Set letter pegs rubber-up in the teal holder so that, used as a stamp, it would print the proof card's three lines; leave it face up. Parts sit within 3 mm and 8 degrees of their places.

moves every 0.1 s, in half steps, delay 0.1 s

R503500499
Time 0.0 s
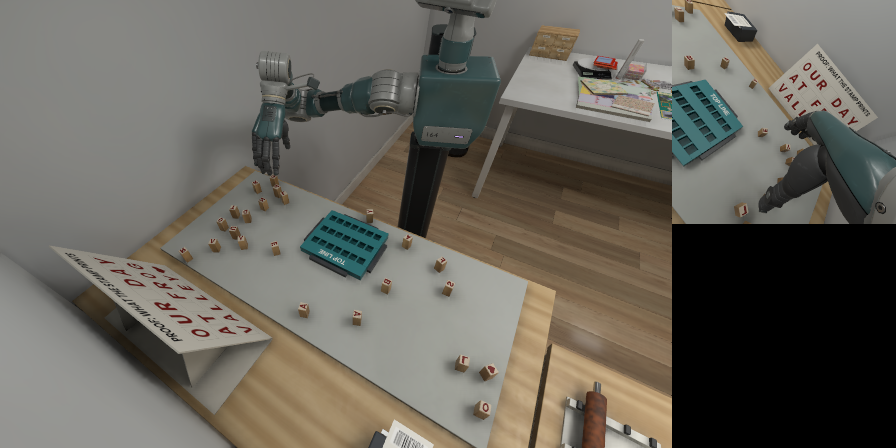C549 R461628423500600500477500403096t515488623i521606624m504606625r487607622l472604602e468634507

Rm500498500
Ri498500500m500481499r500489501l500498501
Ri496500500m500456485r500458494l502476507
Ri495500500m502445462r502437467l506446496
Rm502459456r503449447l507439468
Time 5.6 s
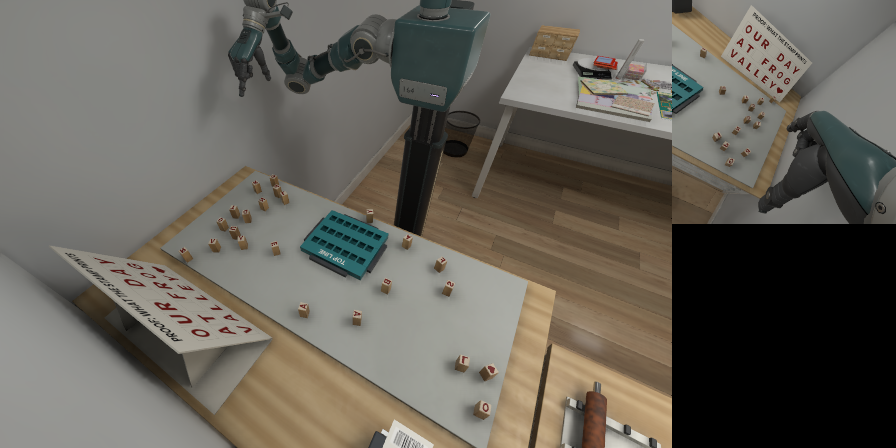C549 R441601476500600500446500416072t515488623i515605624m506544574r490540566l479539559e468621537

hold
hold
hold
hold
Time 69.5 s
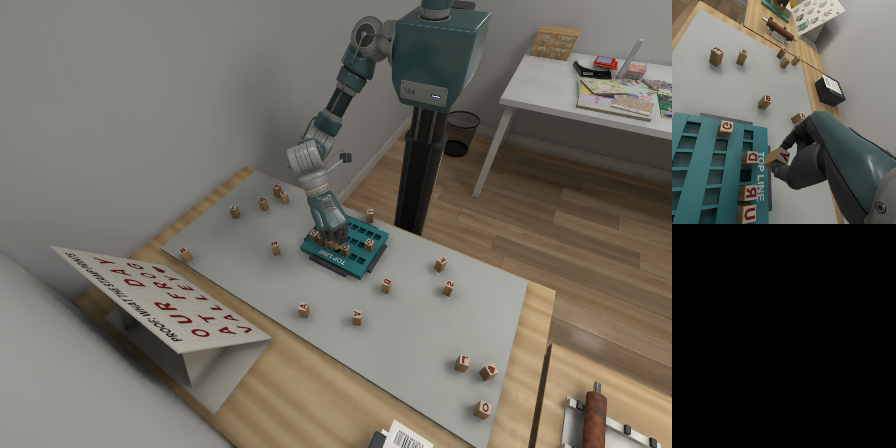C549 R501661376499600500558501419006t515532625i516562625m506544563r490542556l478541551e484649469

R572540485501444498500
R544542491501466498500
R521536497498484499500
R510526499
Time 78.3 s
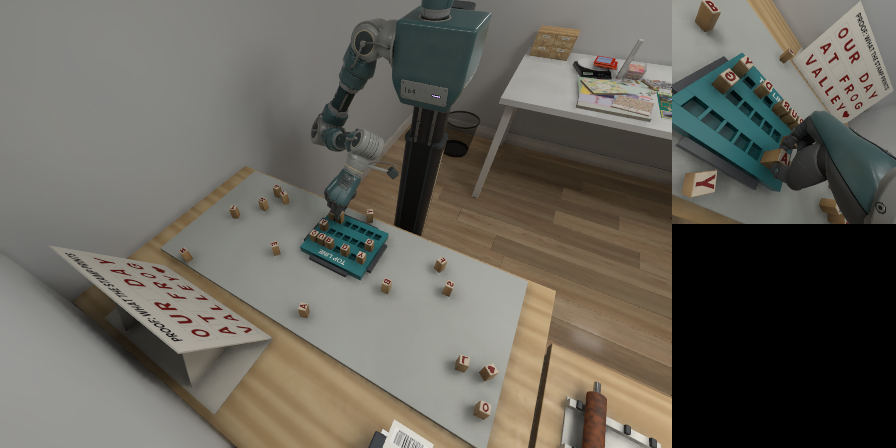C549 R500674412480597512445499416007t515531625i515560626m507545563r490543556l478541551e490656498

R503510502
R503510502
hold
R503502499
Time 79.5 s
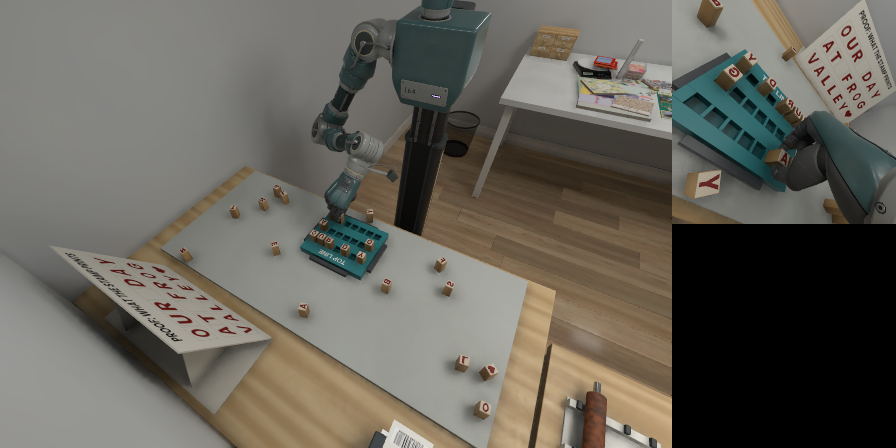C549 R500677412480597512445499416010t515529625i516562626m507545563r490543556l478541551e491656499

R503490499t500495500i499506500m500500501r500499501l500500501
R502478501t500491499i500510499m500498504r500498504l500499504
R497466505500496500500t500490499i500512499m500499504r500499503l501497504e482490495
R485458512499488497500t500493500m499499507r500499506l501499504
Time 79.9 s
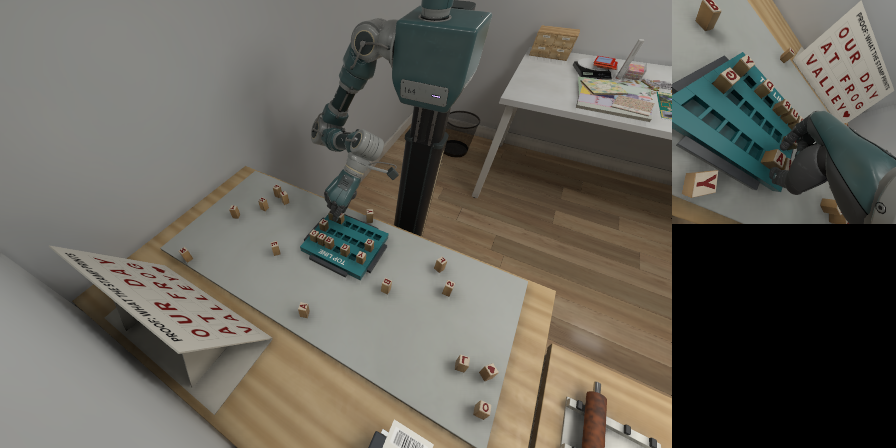C549 R500674412480597512445499416020t515522624i515570625m507544565r490542558l478541553e491656498

R457464529499470494500m499500506
R433476547497452491500m500500506r500500504l500500502
R415490561496440488500r500500502l500500502e415390652
R410496565498434484500m500500502r500500502e434372655
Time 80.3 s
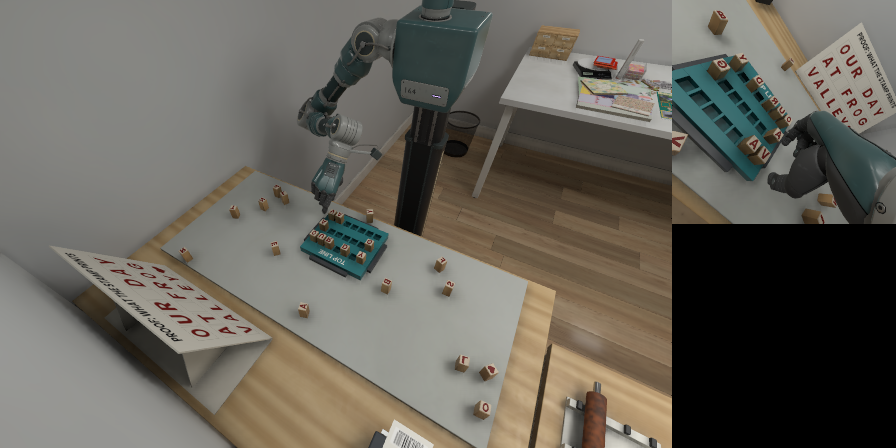C549 R489668419482598506468500405028t515517625i515576625m506543573r490541563l478540556e479647509

R412498562498434484500l500500502e439348630
R418496552499442487500r500500502e435332589
R425498544498448489500r500499501e438330548
R427500543500452488500r500499501l501500501e454360523
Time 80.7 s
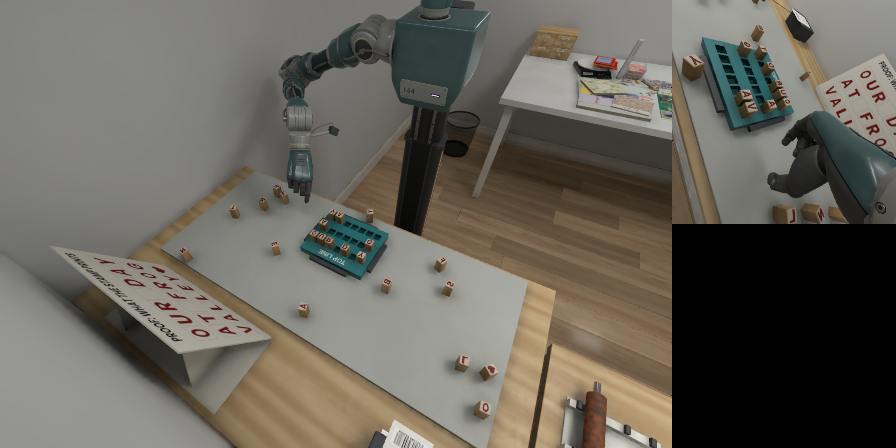C549 R472668431491600500512501401028t515517625i515576625m506543574r490541565l478539559e465618534

R425506542502454489500e479424510
R425512542504452491500e494482501
R441514535503458492500
R464512522501472496500
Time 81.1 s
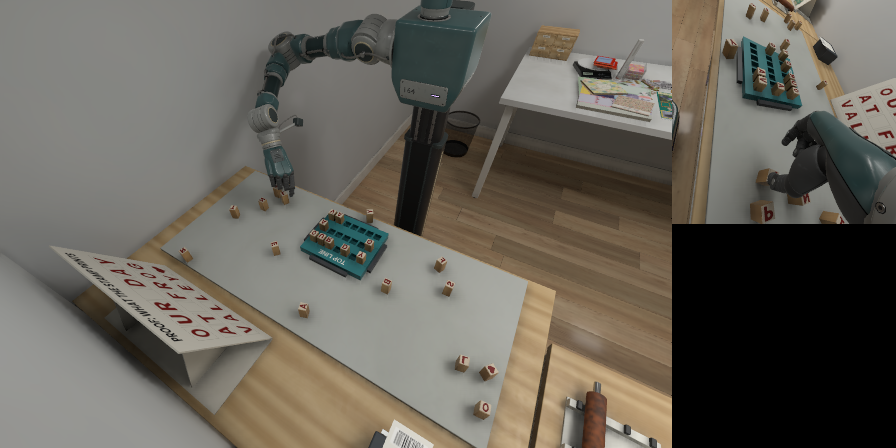C549 R456669439498600500545501411028t515517625i515576625m506543574r490540566l479539559e459600537

R488510511501486498500
hold
hold
hold
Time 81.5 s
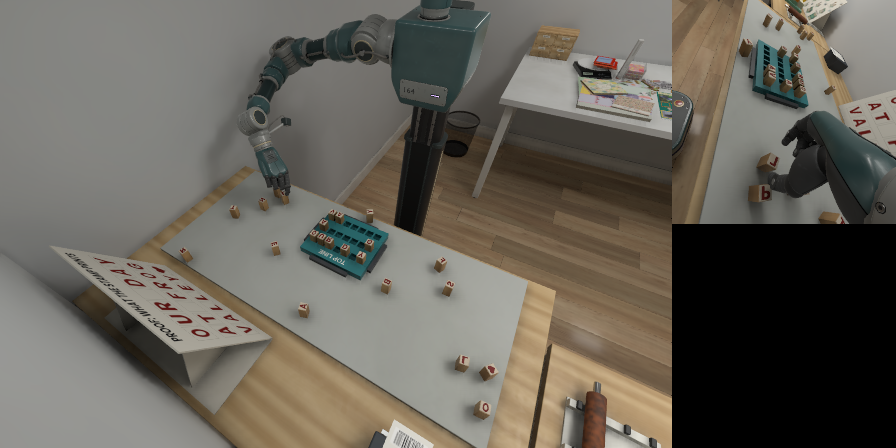C549 R453671442500600500553500415028t515517625i515576625m506543574r490540566l479539559e460603536

hold
R501510498500500500500t500506500i500496501
R501522498
R503532499t500506500i500495500
R503532499500498500500t500505500i500493500
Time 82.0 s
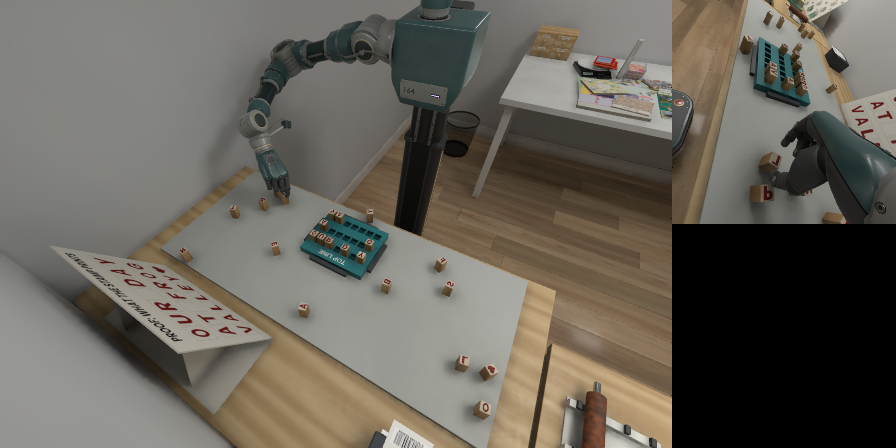C549 R453674441500600500553500415022t515522625i515573626m506543574r490540566l479539559e460605536

R503524499t500505500i500493500
R503512499t500505500i500494500
R503504502t500505500i500493500
Rt500505500i500493500
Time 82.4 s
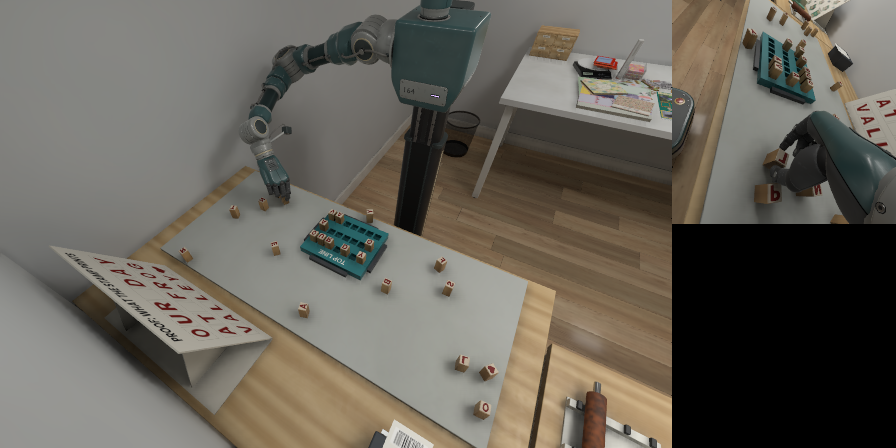C549 R453679441500600500553500415012t515527625i515566626m506543574r490540566l479539559e461610535

Rt500505500i500493500
Ri501494500
Rt500505498i501494498
R503498499t501510497i502490496m500500497r500500497l500500498
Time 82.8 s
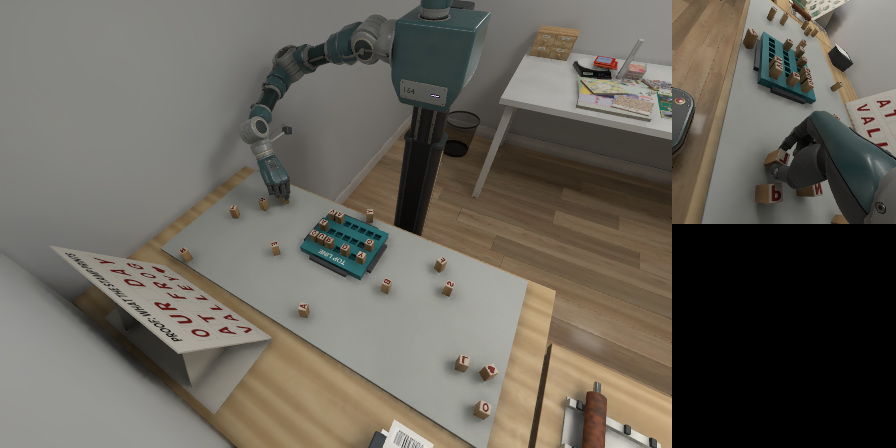C549 R453679441500600500553500415008t515530625i515561627m506543574r490540566l479539559e461610535

R507486497500504500500t501513496i502487495
R515472491500510500500i502488496m500500497r500500497l501500497
R539452477500524500500m500500497r500500497
R563440465500536500500m500500497r500500497l501501498
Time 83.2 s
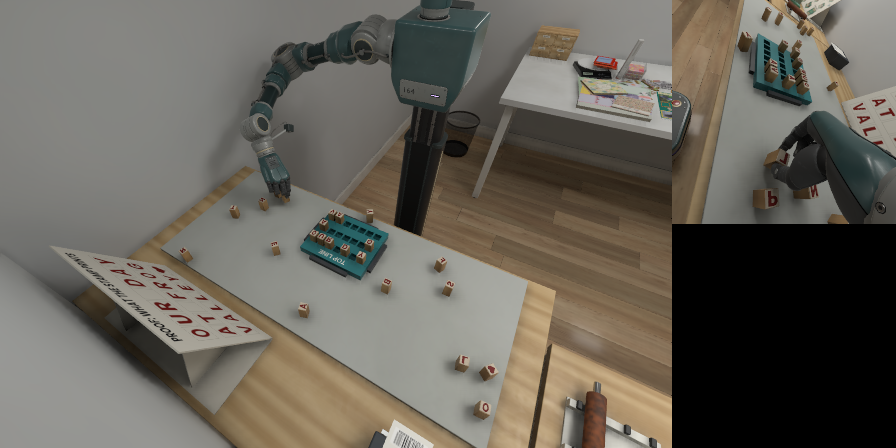C549 R455675440500600500549500413006t515530625i516560626m506544571r490540563l479539557e461608535

R582442455500546500500m500500497r500500497l500500498e494480501
R588452450500550500500e516552494
R594462444500554500500m500500497r500500497l500500498e539622477
R601474437500564500500e553660441
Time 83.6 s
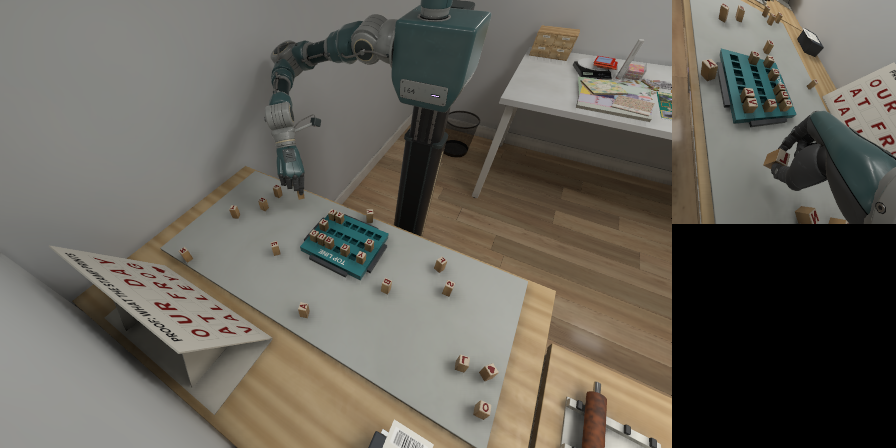C549 R471664431500600501519501402006t515530625i516560626m506544568r490540560l479540554e460606536

R611484429500572500500e566672400
R614492424499574502500t502512496m500500497r500501498l500501498e582666365
R609496428499570502500
R592500443500558500500
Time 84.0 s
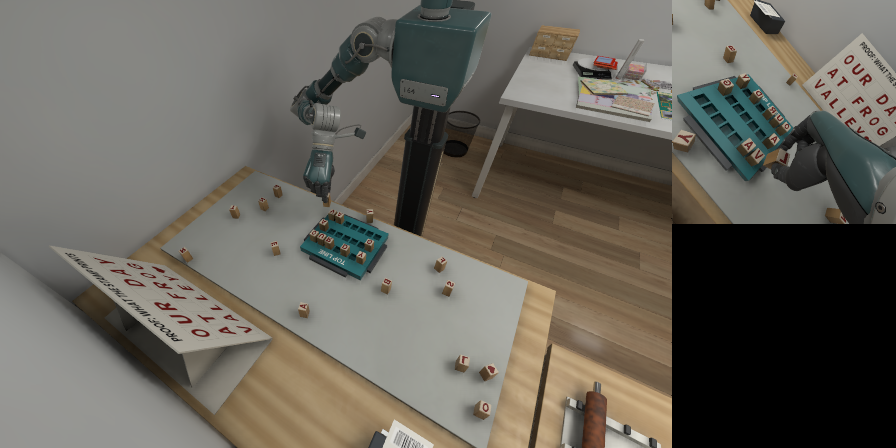C549 R493661416500600500469500405006t515530624i516560626m506544564r490540557l479541552e474641516

R567504463502542501500t502512497m500501499r499502499l500501499
R538518482502524501500
R517530492
R506540499
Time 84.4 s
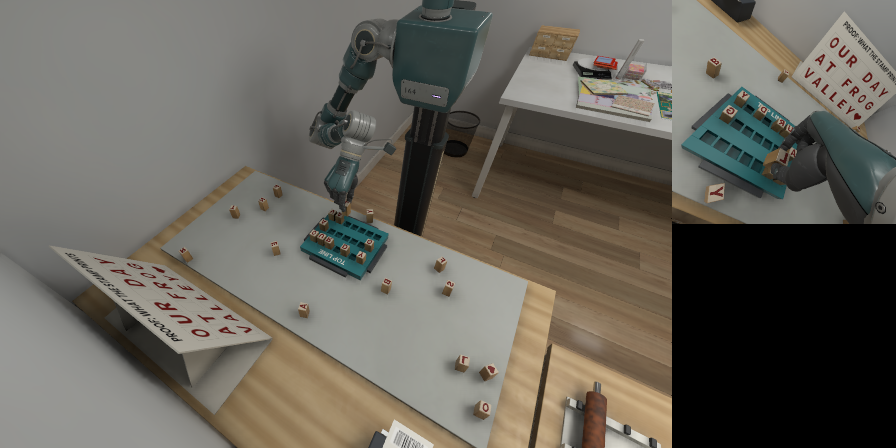C549 R505663409500600500445500416007t515530624i516560626m506545563r490542556l478542551e489655496

R504542501500500500500
R504536501
R504524501
R502512501
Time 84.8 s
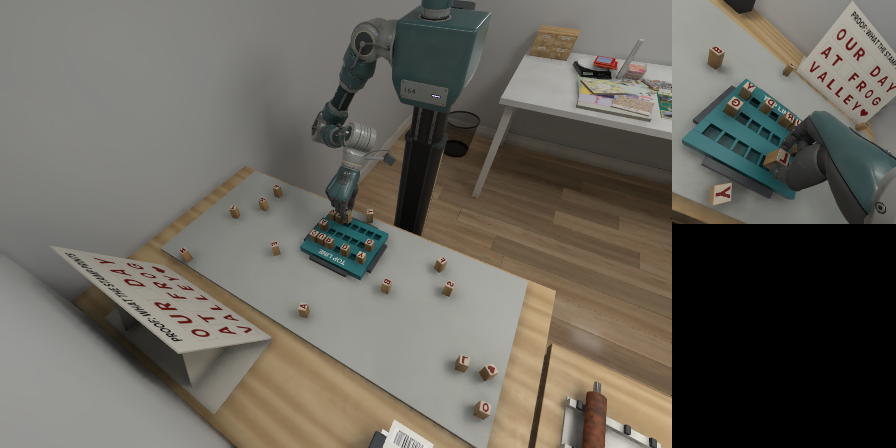C549 R505671409500600500445500416007t515530624i516560626m506545563r490542556l478542551e491656500

hold
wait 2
R503500499
R503502499501502503500
R504504498
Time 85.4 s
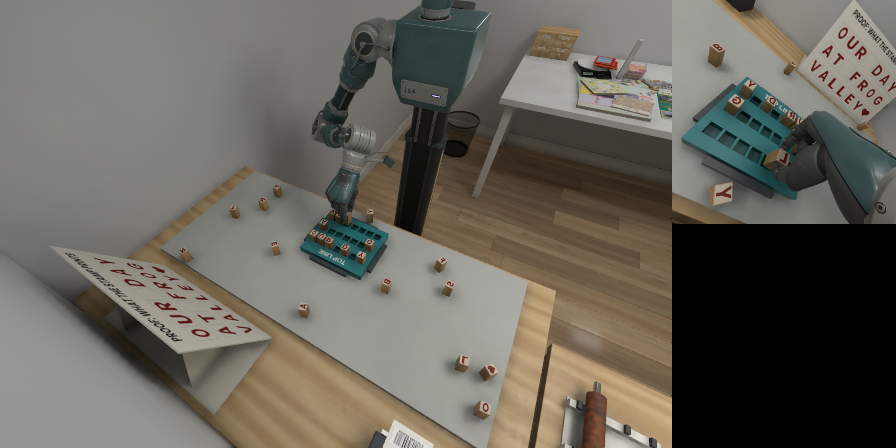C549 R505672409500600500445500416007t515530624i516560626m506545563r490542556l478542551e491656501

R504506498
R503508499
R503510502
R503510502
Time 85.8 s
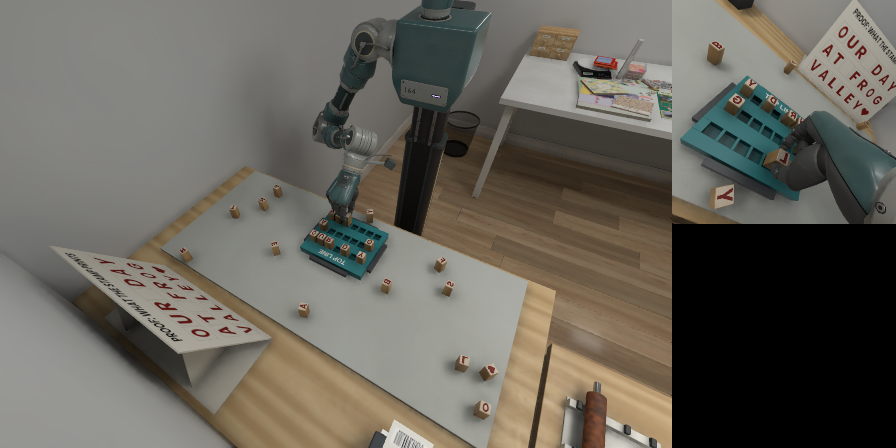C549 R505673408499600500445500417007t515530624i516560626m506545563r490542556l478542551e491656501

R502510501
R502510501
R502510501
R503510499
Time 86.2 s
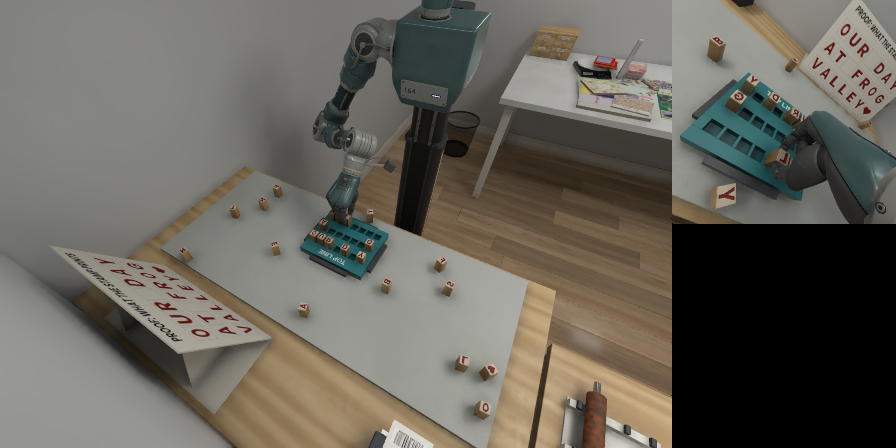C549 R505676409499600500445500417007t515530624i516560626m506545563r490542556l478542551e492656502

R503506499
hold
hold
Rt501509498i501492498
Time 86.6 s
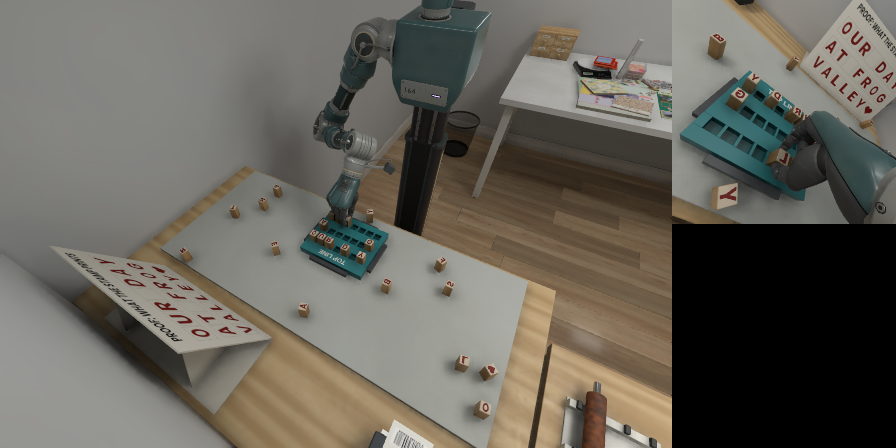C549 R505677408499600500445500417007t515530624i516560626m506545563r490542556l478542551e492656503

R502498501t500502499i500498499
Rt500499500i500501500
Rt500499500i500501500
R504498501t500498500i500502500
R504496501t500498500i500502500
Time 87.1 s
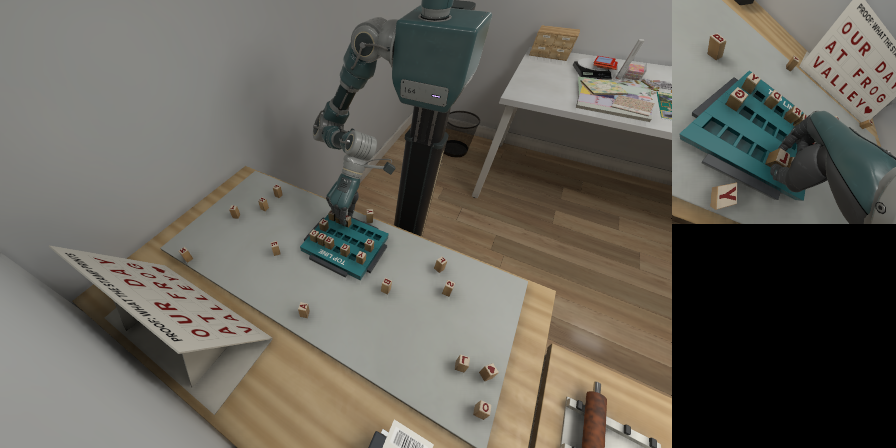C549 R505677409499600500445500417010t515528624i516562626m506545563r490542556l478542551e492656503

R503488499t500494500i499507500m500500502r500499502l500499501
R502478501t500489500i499512500m500499505r500499504l500498504e489496491
R502464501i499512500m500497506l501497504
R496456502t500495500m500499506r500499506l501499505
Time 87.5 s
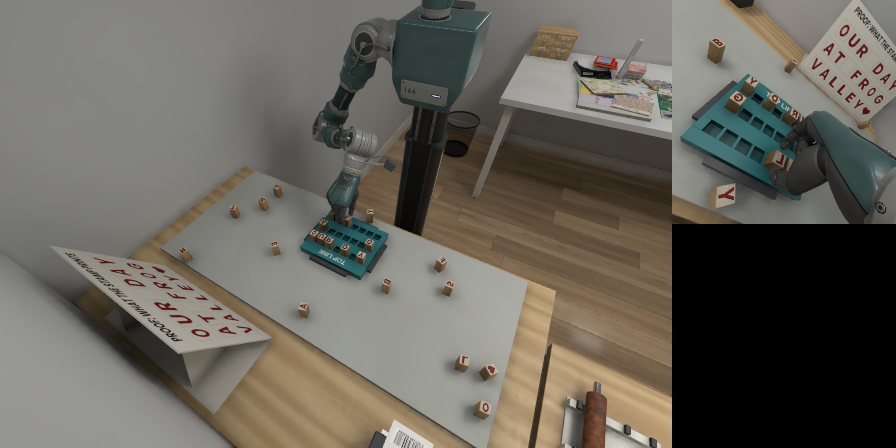C549 R505674409499600500445500417022t515520624i515571626m506544566r490541559l478540553e491656502

R481458504500496500500m500500506r500499505
R456470509500494500500m500501505r500499505l500500503
R420484517500488500500r500500502
R388494522500484500500r500500502l500500502
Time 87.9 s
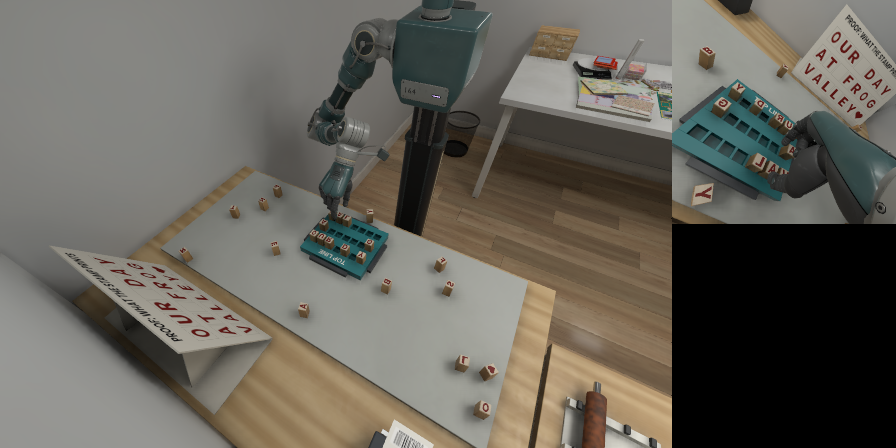C549 R498666410499600500447500415027t515518624i515577626m506543573r490540565l478539558e487654501

R367500528500480500500
R359500529500480500500
R356498530500480500500
R355498527500480500500
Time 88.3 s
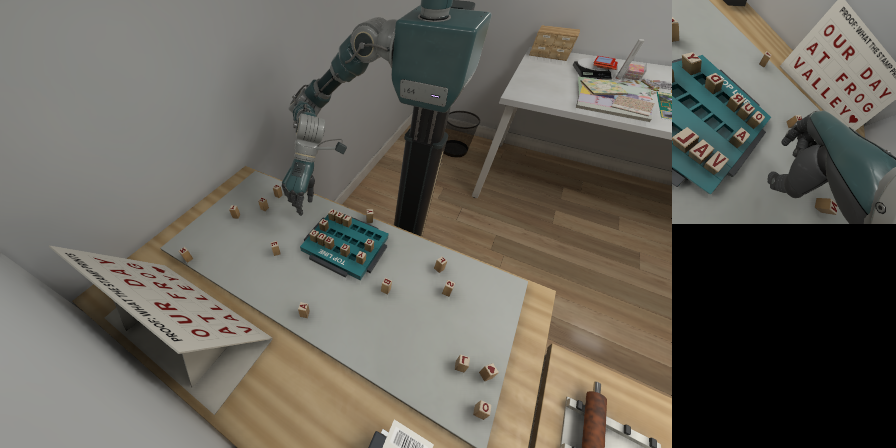C549 R470667416499600501460500408027t515518624i515577626m506543574r490540566l478539559e472640516

R355498527498480499500
R353498528498480499500
R354500529499480502500
R360504528499480502500
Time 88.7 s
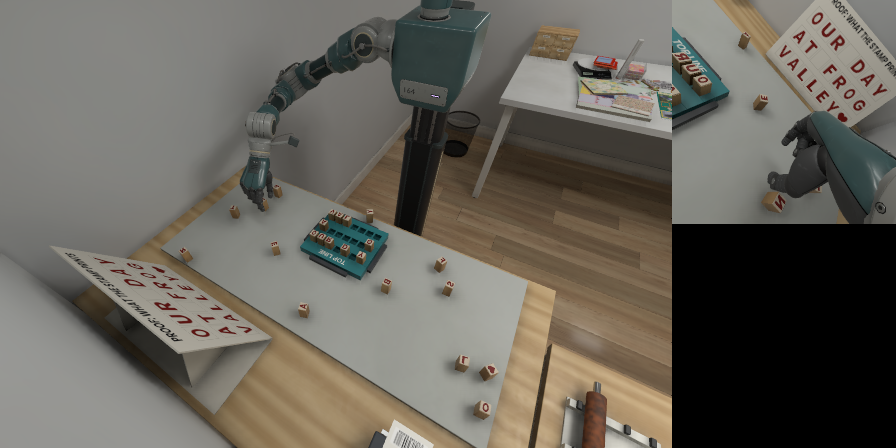C549 R439667422500600501474501403027t515518624i515577626m506543574r490540566l478539559e462623525

R379512524499482502500
R403518520499486502500
R441520514500492500500
R471516507500496500500
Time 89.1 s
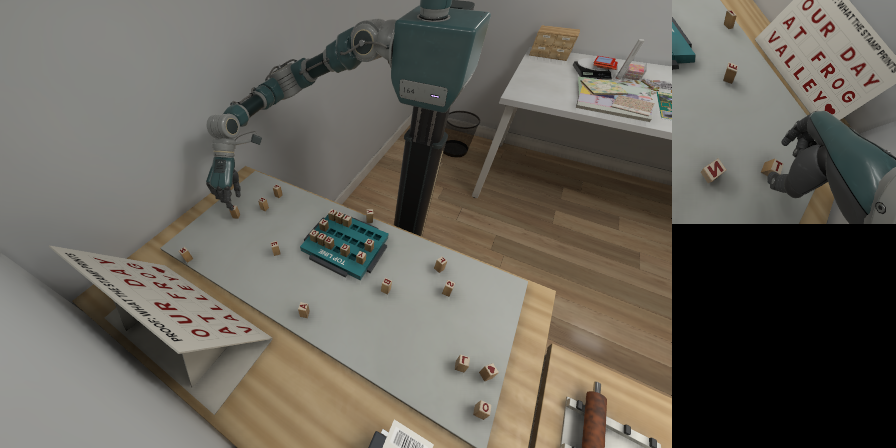C549 R415670426500600500485500401027t515518624i515577626m506543574r490540566l478539559e458619521

R493508503
hold
hold
R503510499t500505500i500493500
